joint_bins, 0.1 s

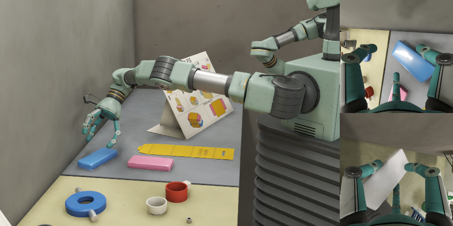R joints 117 44 -129 106 -145 138 -16, 447 -426 140, -16 -68 -72, -93 -15 35, 62, tips 0 -44 147, 25 14 144, -38 22 146. L joints 99 24 -131 46 -133 112 -35, 621 470 87, -14 68 -72, 92 -17 -34, 95, tips 0 56 146, 48 -28 147, -48 -28 147. Torso joints 326. Base. Camera -646 1286 674, 70 -64 -32, -68 -73 -1

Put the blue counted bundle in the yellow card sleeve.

128 128 128 128 128 128 128 83 128 128 128 128 128 128 128 128 128 126 128 130 127 126 128 130 171 128 128 128 128 128 128 128 128 128 128 128 128 128
